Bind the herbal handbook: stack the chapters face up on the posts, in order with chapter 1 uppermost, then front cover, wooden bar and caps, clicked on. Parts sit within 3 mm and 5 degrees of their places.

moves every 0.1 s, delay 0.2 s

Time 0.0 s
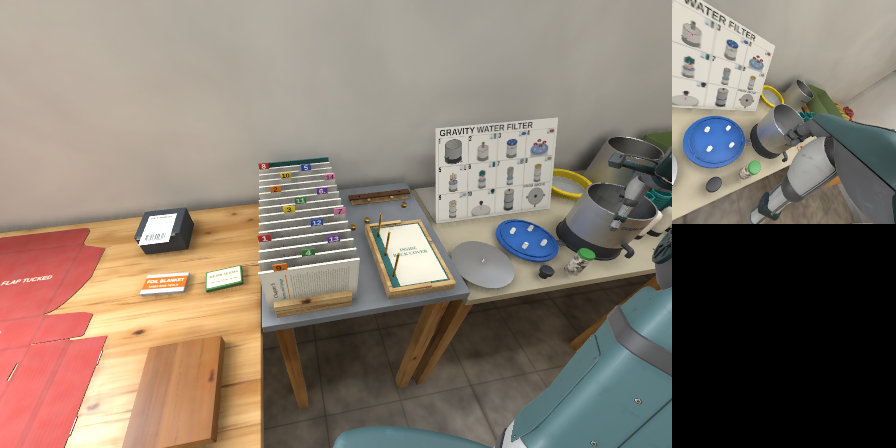C544 R651606369500600500568500573096t515488623i521606624m504606625e573544282

hold
R500499500
R500496500e500497500
R500493500e500493500
R500489500e500488500
R500486500e500485500
R500483500e500482500
R500480500e500480500
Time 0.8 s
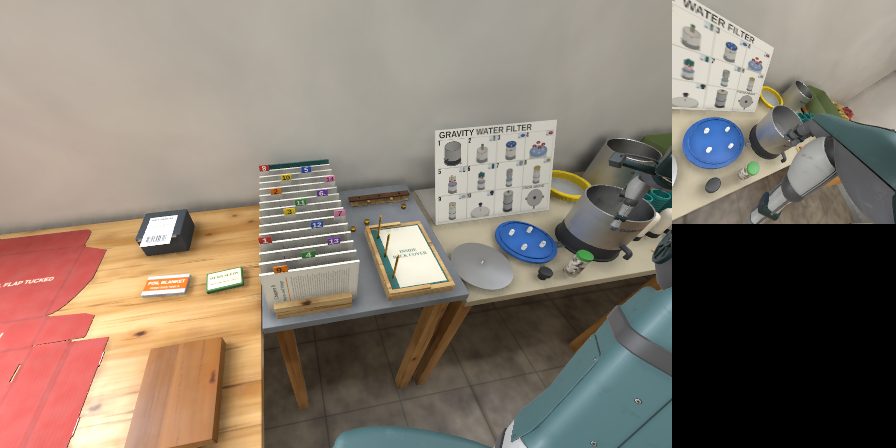C544 R651606369500600500568500573096t515488623i521606624m504606625e573544282

R500476500e500478500
R500473500e500477500
R500473500e500477500
R500475500e500478500
R500478500e500478500
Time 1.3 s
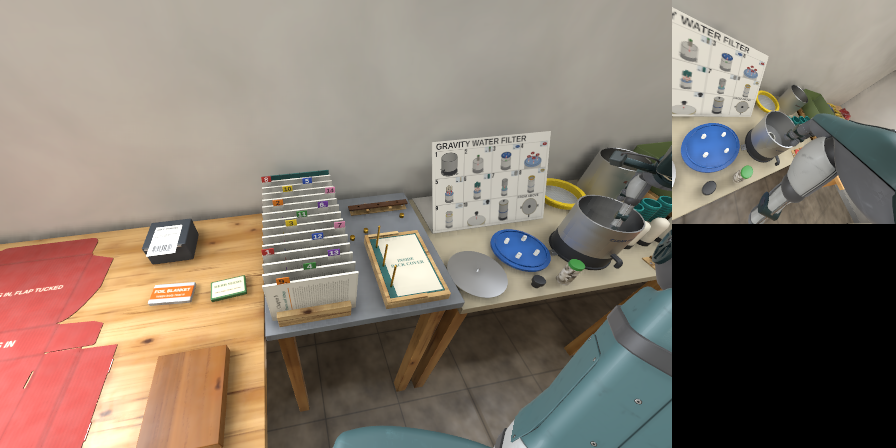C544 R651605369500600500568500573096t515488623i521606624m504606625e573543282

R500479500e500478500
R500479500e500478500
R500479500e500478500
R500478500e500478500
R500478500e500478500
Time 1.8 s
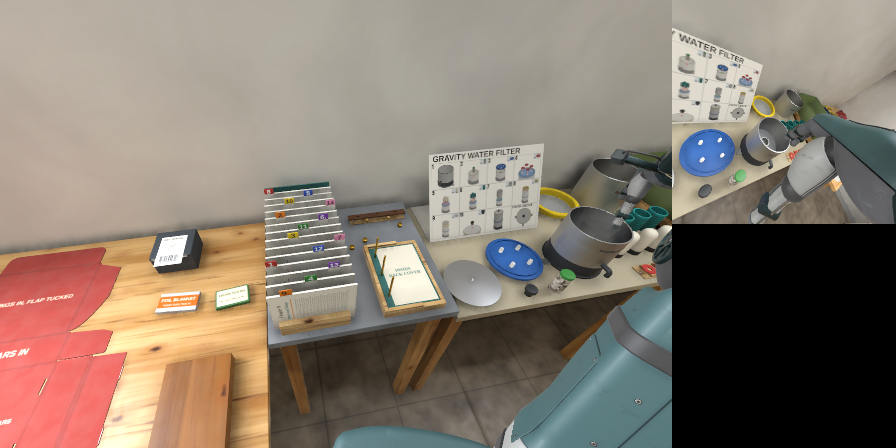C544 R651605369500600500568500573096t515488623i521606624m504606625e573543282

R500477500e500478500
R500478500e500478500
R500479500e500478500
R500479500e500478500
R500478500e500478500
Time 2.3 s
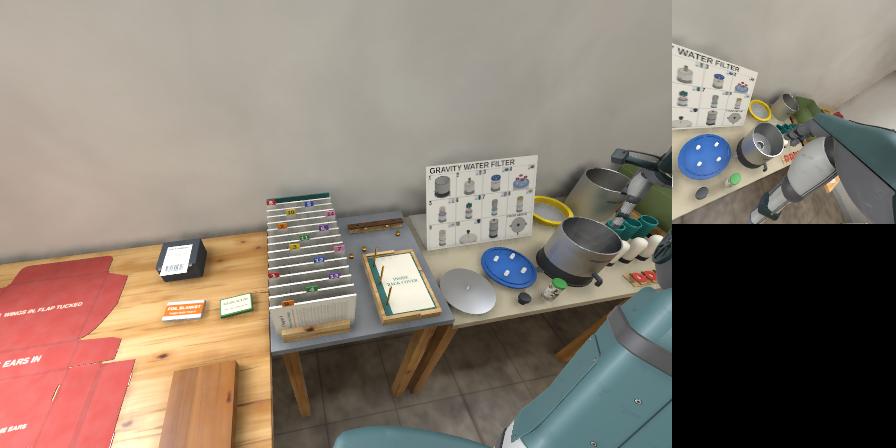C544 R651604369500600500568500573096t515488623i521606624m504606625e573543282

R500478500e500478500
R500479500e500478500
R500478500e500478500
R500478500e500478500
R500478500e500478500
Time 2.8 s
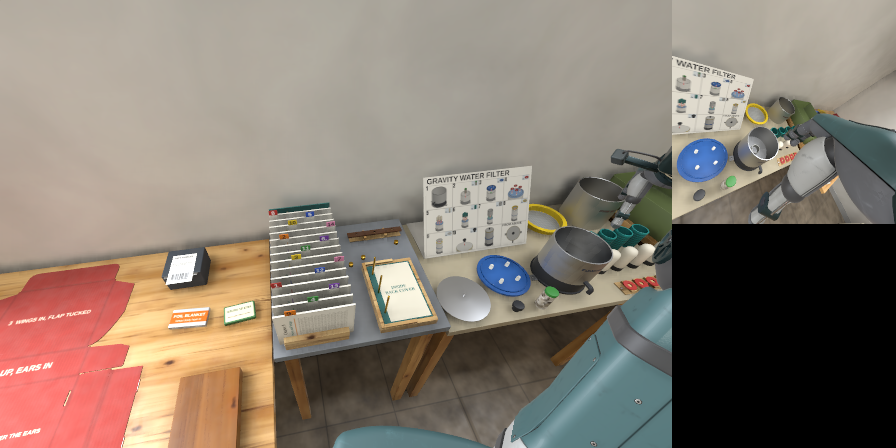C544 R651605369500600500568500573096t515488623i521606624m504606625e573543282

R500477500e500478500
R500478500e500478500
R500479500e500478500
R500478499e500478500
R500479500e500478500
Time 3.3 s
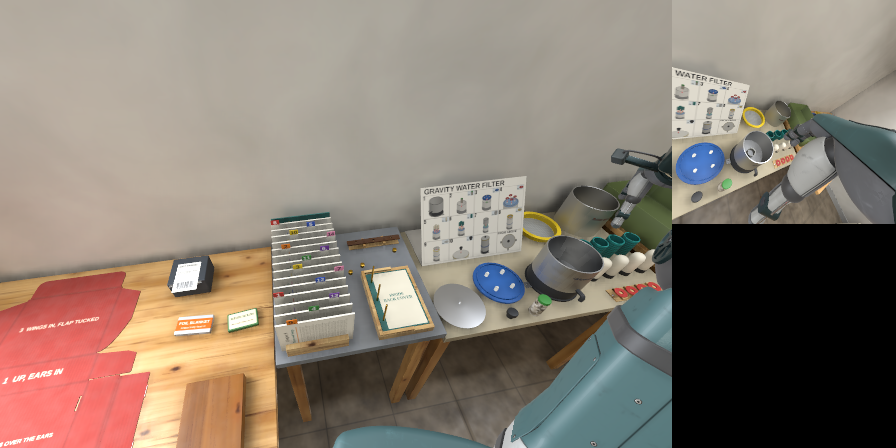C544 R651605369500600500568500573096t515488623i521606624m504606625e573543282

R500478500e500478500
R500478500e500478500
R500478500e500478500
R500477500e500478500
R500478500e500478500
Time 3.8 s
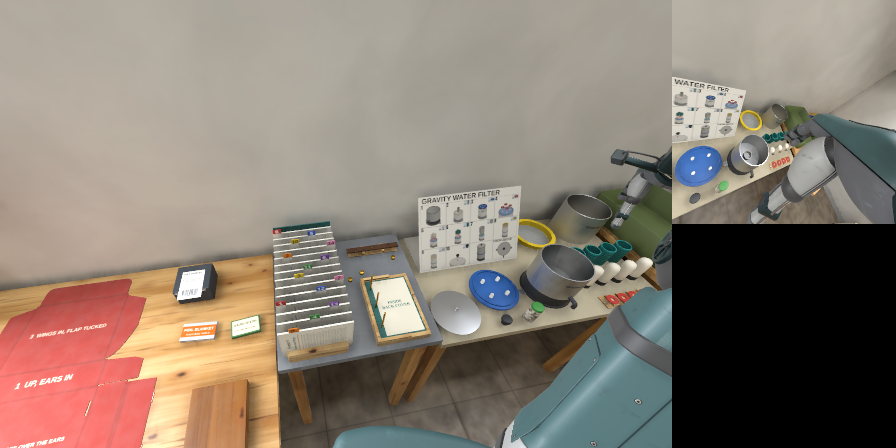C544 R651605369500600500568500573096t515488623i521606624m504606625e573543282

R500478500e500478500
R500479500e500478500
R500478500e500478500
R500478500e500478500
R500478500e500478500
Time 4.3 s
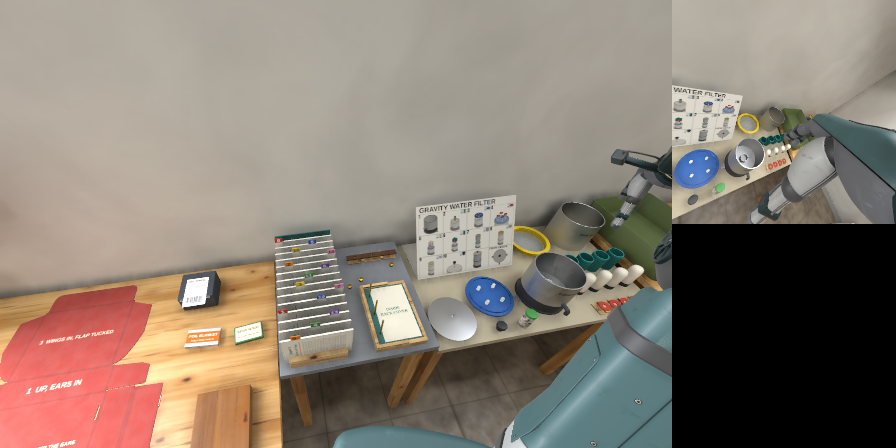C544 R651605369500600500568500573096t515488623i521606624m504606625e573543282

R500479500e500478500
R500482500e500478500
R500485500e500479500
R500488500e500485500
R500492500e500491500
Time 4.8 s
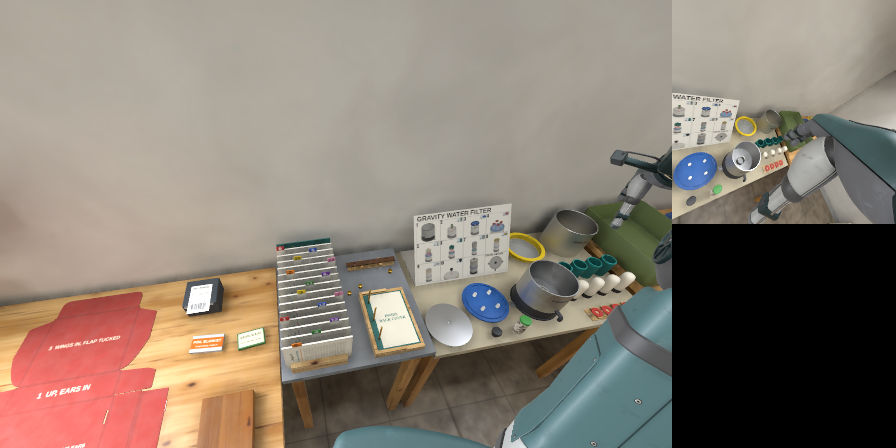C544 R651605369500600500568500573096t515488623i521606624m504606625e573544282

hold
R500498500
hold
hold
B500500499
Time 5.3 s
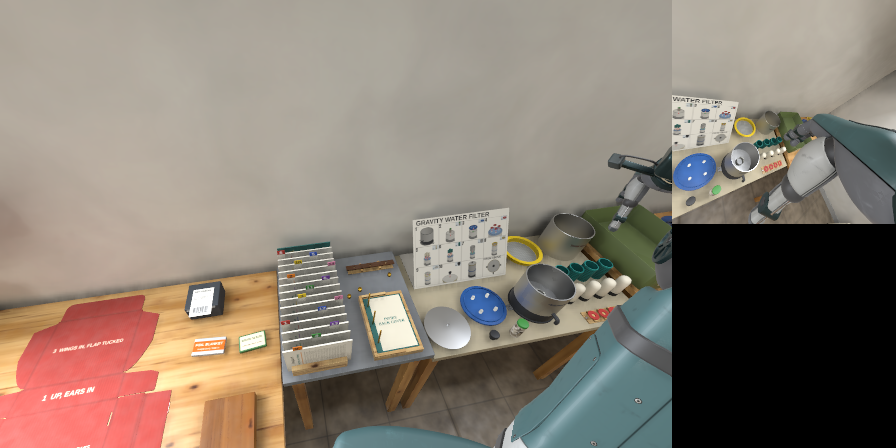C544 R651607369500600500568500573096t515488623i521606624m504606625e573544282

B499500491
B498500479
R501499499 B496500464
B494500451
R501500499 B493500440
B492500431
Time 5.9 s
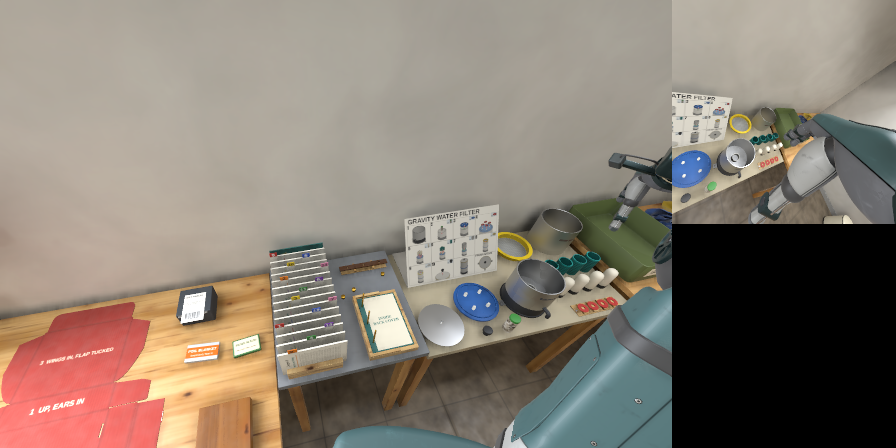C544 R651606369501600499568500573096t515488623i521606624m504606625e573544282

R501500499 B492501425
B491501420
B491501420
B491501421
B492501425
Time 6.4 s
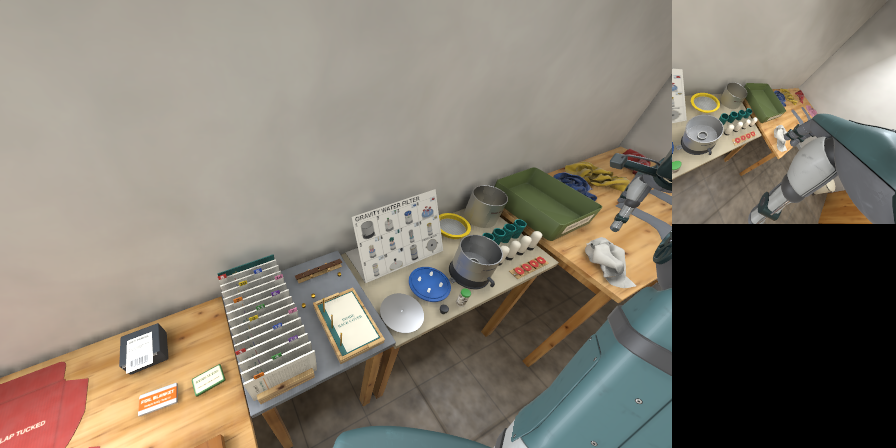C544 R651607369501600499568500573096t515488623i521606624m504606625e574544281

B492501431
B493501439
B494500450
R499499500 B496500462
B497500476
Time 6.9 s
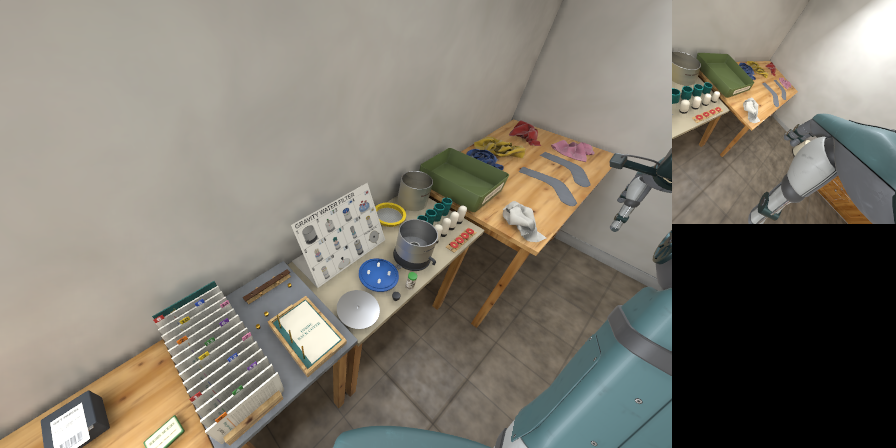C544 R651607369500600499568500573096t515488623i521606624m504606625e573544282

R499500501 B500500489
R499500501 B508500497
B521500498
B536500495
B549500493
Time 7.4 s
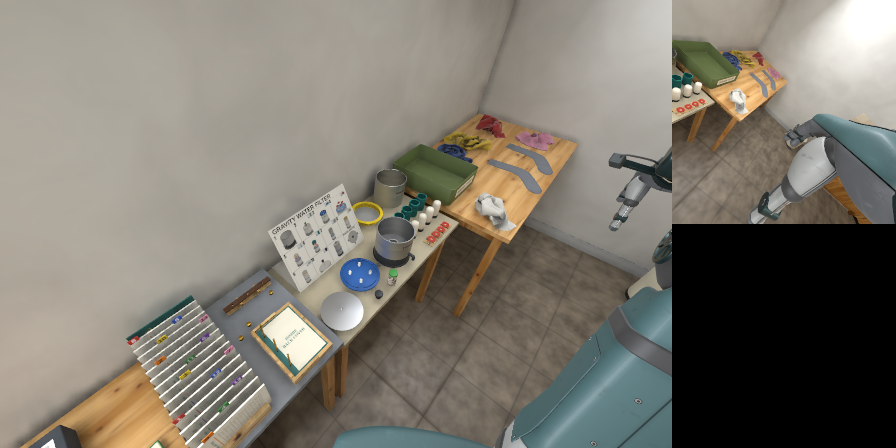C544 R651606370500600500568500573096t515488623i521606624m504606625e573544283

B558500491
B562500490
B562499490
B557499491
B548500494
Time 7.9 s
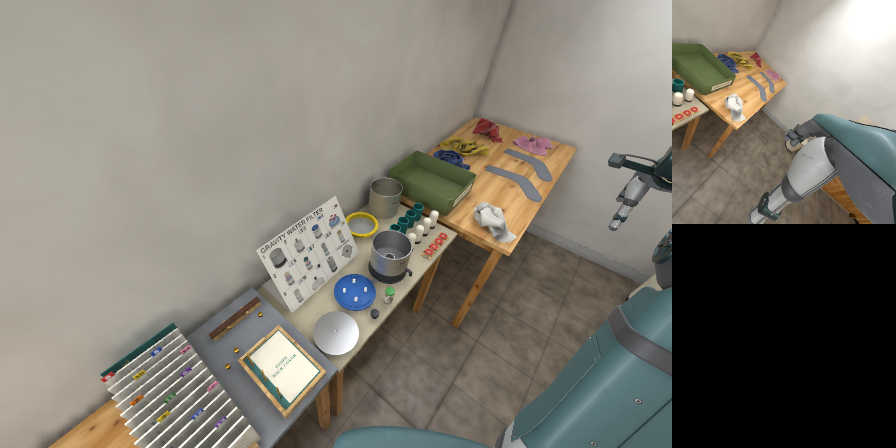C544 R651606369500600500568500573096t515488623i521606624m504606625e573544282

B535500497
B520500497
B506500500
B499500511
B498500523
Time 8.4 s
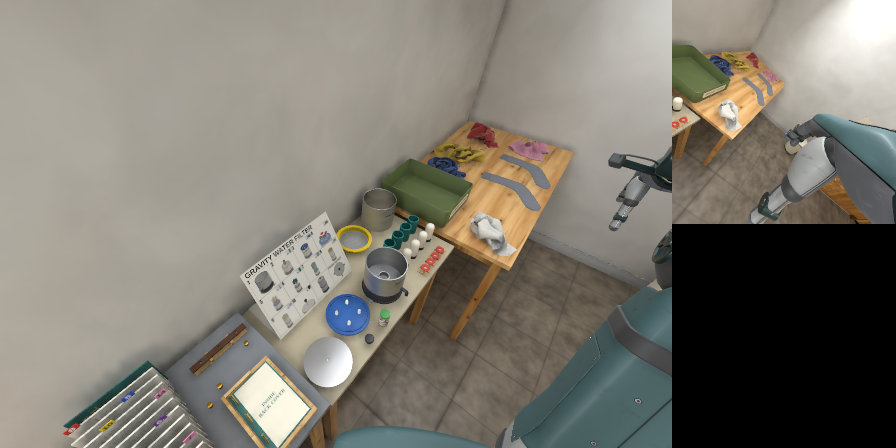C544 R651607369500600499568500573096t515488623i521606624m504606625e573544281

R498500501 B499500536
B499500546
R499500501 B498500556
B497500565
R499499499 B497500572
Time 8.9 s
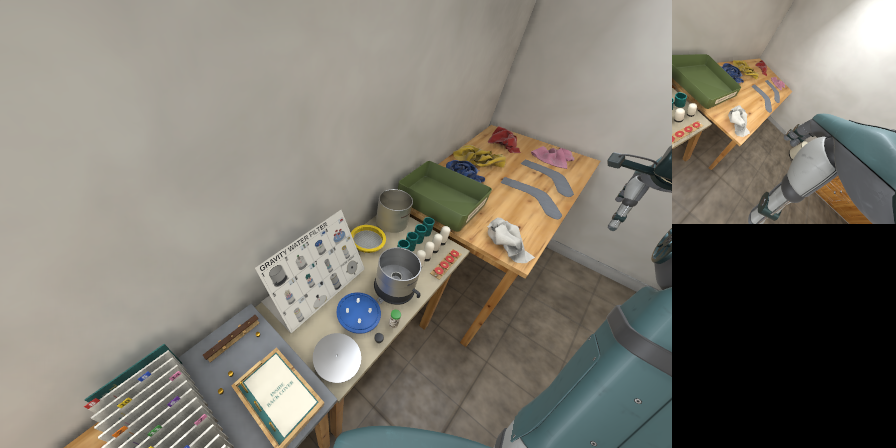C544 R650607369500600500568500573096t515488623i521606624m504606625e573544282

B497500577
B497500581
R500500501 B497500584
B497500584
B497500583
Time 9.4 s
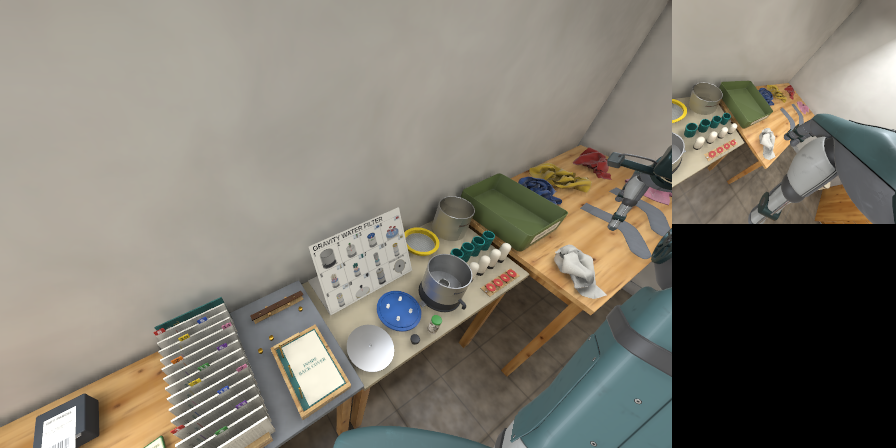C544 R650606370500600500568500573096t515488623i521606624m504606625e573543282

B497500580
B497500576
B497500569
B498500561
R500500499 B498500552
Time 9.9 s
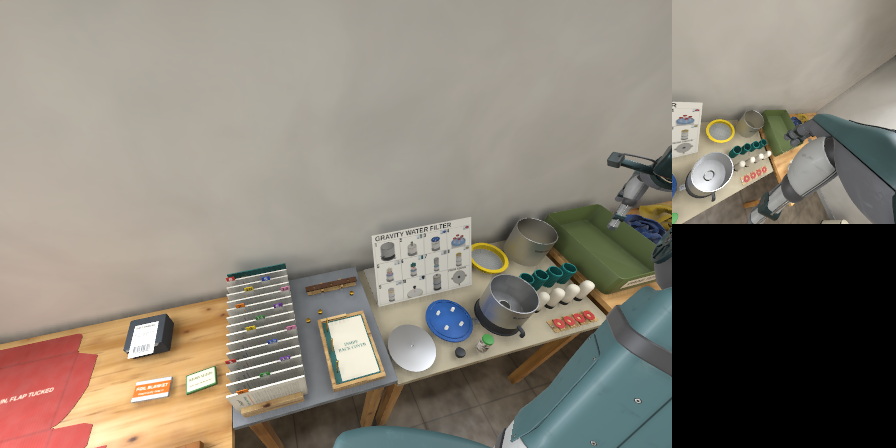C544 R650606370500600500568500573096t515488623i521606624m504606625e573544282

B498500541
R501500500 B499500529
B500500518
R501500500
R501501500
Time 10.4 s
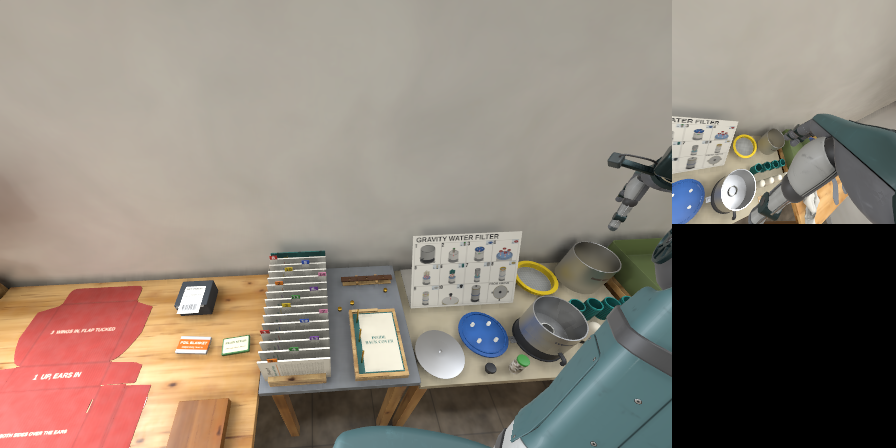C544 R650606370500600500568500573096t515488623i521606624m504606625e573543282

hold
hold
hold
hold
R490507512500498500500t500508501i500493501m500492500
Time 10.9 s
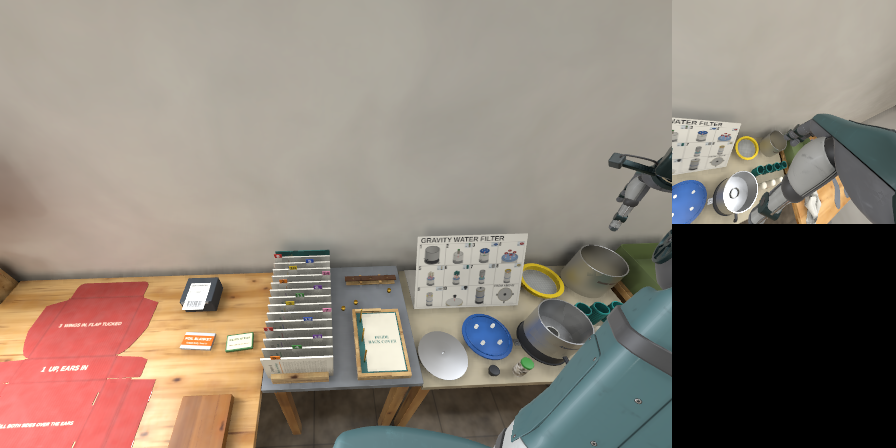C544 R651606369500600500568500573096t515488623i521606624m504606625e573544282

R479515524501496501500t500512501i500488501m500488500
R467522536501493501500t500513501i500486501m500488500
R459526542501492501500t500512500i500489500m500488500
R453528543502492502500t500512500i500489500m500488500
R450528542502492502500t500512500i500489500m500488500
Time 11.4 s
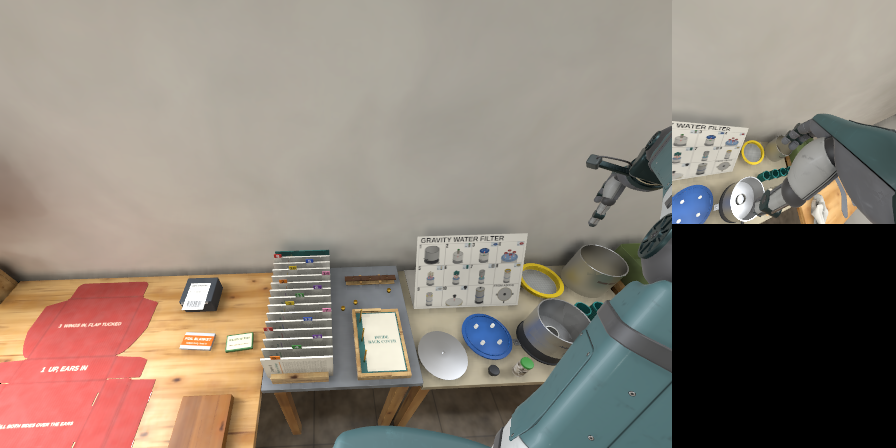C544 R644611378500600500564500577080t515499624i521594626m504595625e572545285

R447528539502491502500t500512500i500489500m500488500
R445529537502491502500t500511500i500488500m500488500
R444529534502492502500t500510500i500488500m500488500
R442528531502492502500t500509500i500487500m500488500
R440528528501491502500t500510500i500489500m500488500
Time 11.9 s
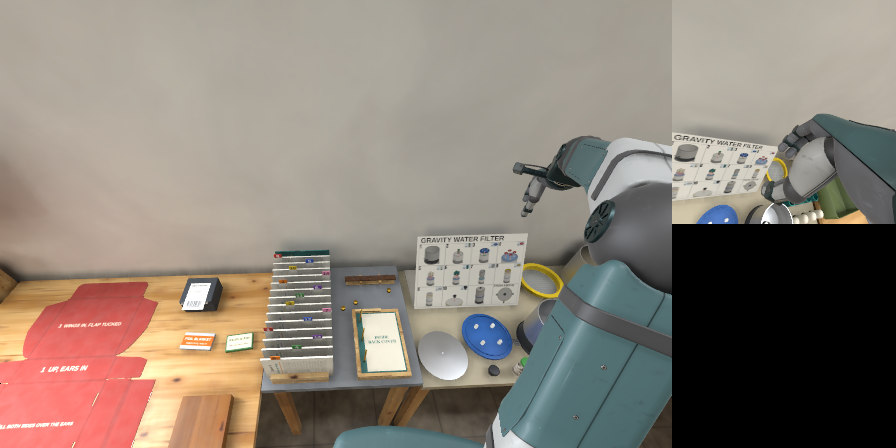C544 R619626398497600502552500585044t515517625i521576626m504577625e569548295

R439528525501491502500t500510500m500494500
R438528522501492502500t500504500m500495500
R437528519501492502500t500504500m500498500
R436528516501492502500t500502499i500497499m500498499
R435527513501492502500t500507498i500495498m500497499
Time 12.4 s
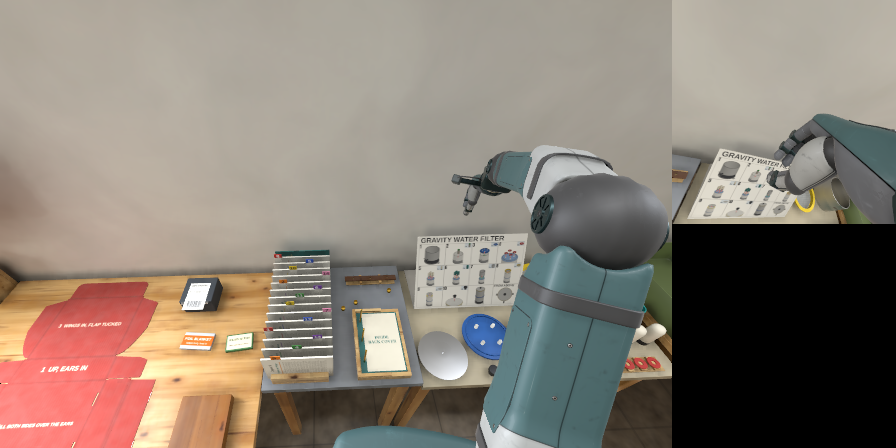C544 R589640411493600503539500592017t515530625i521562626m504562626e562552304

R435527509501492502500t500501500i500500499m499500500
R434527506501492502500i500502501m500501501
R434528503501492502500t500498501i500503501m500501500
R434527500501492502500
R434527496500492502500
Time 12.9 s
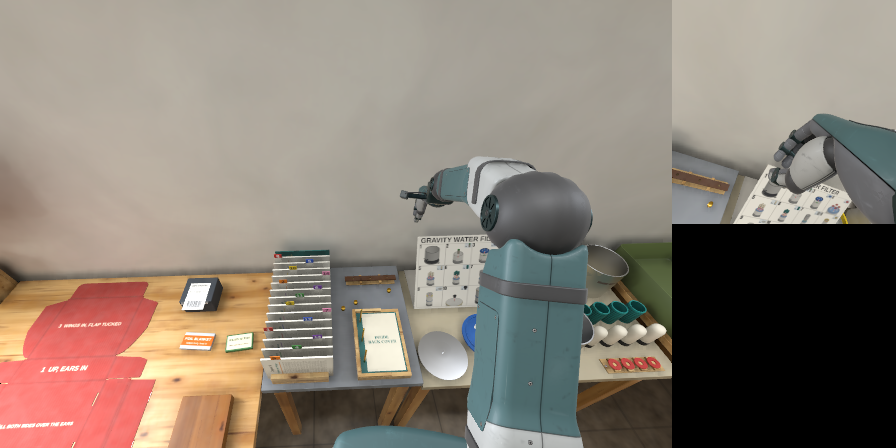C544 R557655417489599503525500597012t515533624i521560625m504560625e552557311

R434527493500492502500
R435527490500491502500
R435527487500492503500
R436526484500492503500
R440527482500492502500
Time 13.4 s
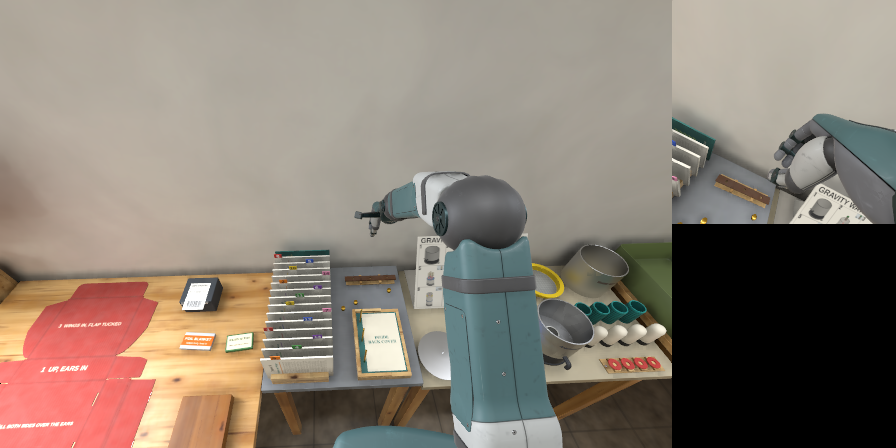C544 R524669415485599502510500600013t515533624i521561625m504561625e540562316

R449529484500493502500
R460532488500495502500
R474535496500497501500
R485538502
R492540506500499500500
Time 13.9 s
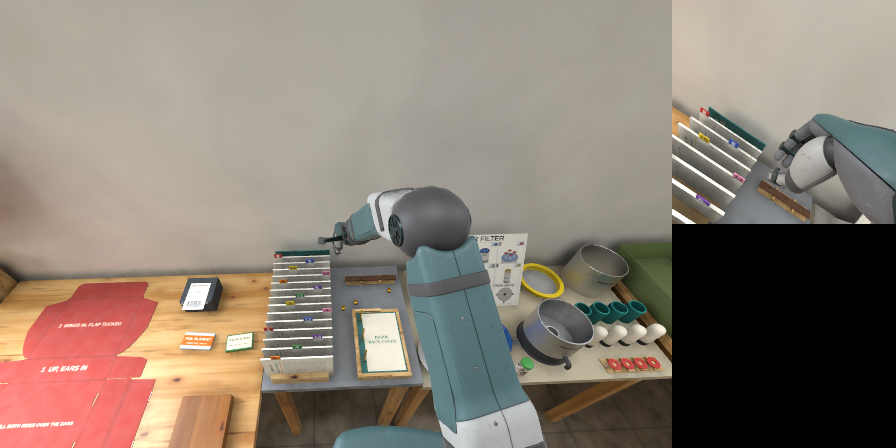C544 R497683407481598499497500600013t515533624i521561625m504561625e528569320

R495539507
R496534507
R498527505
R499515502
hold
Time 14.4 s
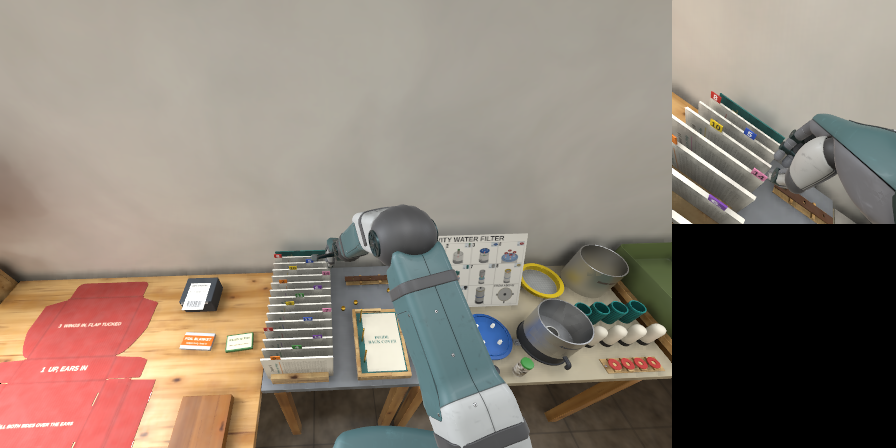C544 R492703409481598498495501600013t515533624i521561625m504561625e524584328

hold
hold
R502502500
R503505499
R502512499
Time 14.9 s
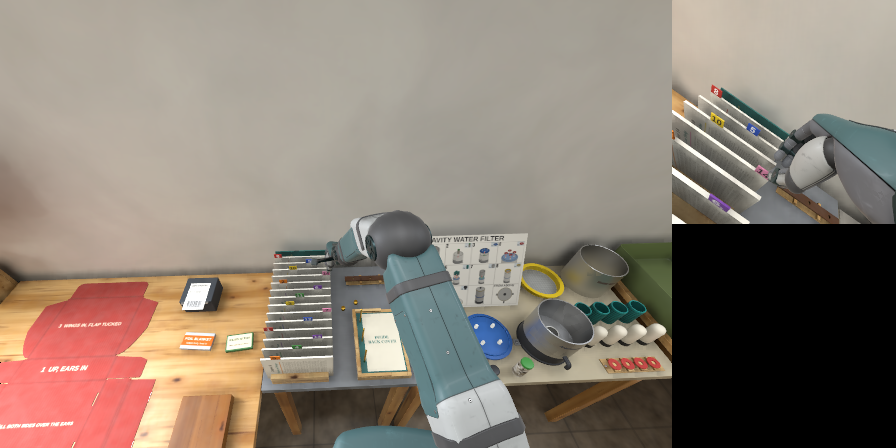C544 R492707410481598499495500600013t515533624i521561625m504561625e523587329

R501518499
R500521500
R500521500
R501519500
R501515500
